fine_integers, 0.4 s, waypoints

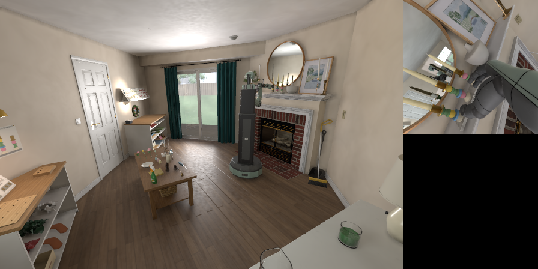R 616 -377 769, 94 -33 -10, -34 -92 -21, 64, tips 19 15 148, 31 98 150, 8 97 150, -14 48 80. Base. Camera -2913 -108 853, 91 29 -29, 29 -95 -4
61607,-37668,76865,21851,-6126,20481,6380,1921,1455,14848,3084,9755,14981,800,9735,14972,-1364,4849,7972,0,0,0

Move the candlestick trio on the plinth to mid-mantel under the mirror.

done
